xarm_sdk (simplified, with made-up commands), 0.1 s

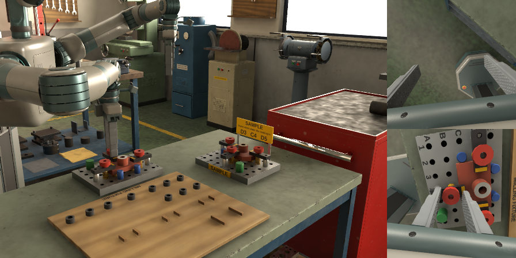R 397 -200 81, 0 0 -100, 45 -89 0, 42. L 556 260 273, 0 0 -100, 0 -100 0, 128. Base. Camera 684 -1390 540, -2 95 -31, 100 2 1
right.set_servo_cartesian([397.4, -199.6, 80.7, -179.8, 0.0, 26.7])
right.set_gripper_position(278)
left.set_servo_cartesian([555.7, 259.9, 272.6, 180.0, 0.2, 0.0])
left.set_gripper_position(850)
base.move(0.0, 0.0, 0.0)

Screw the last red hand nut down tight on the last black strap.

right.set_servo_cartesian([397.3, -199.4, 81.1, -179.8, 0.0, 61.2])
left.set_servo_cartesian([555.8, 259.8, 272.7, 180.0, 0.2, 0.0])
base.move(-0.1, 0.1, 0.0)
